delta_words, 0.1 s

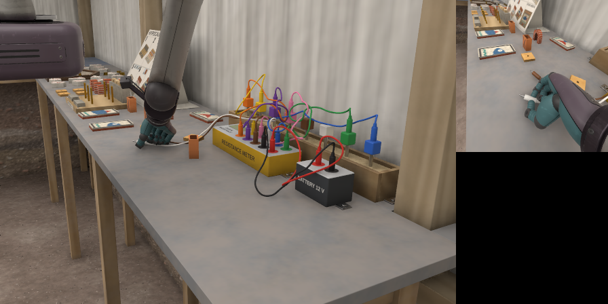R -226 357 1137, -48 87 15, 29 0 96, 0, tips 19 35 105, 19 56 106, 7 44 71, -9 40 64, -21 39 57. Base. Camera 352, 0 31 95, 100 -1 0

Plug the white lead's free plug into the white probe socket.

R up 9 near 1 tipaway 0 open 1t502520488i504482488m500500497r500500498l501501498 B500500500
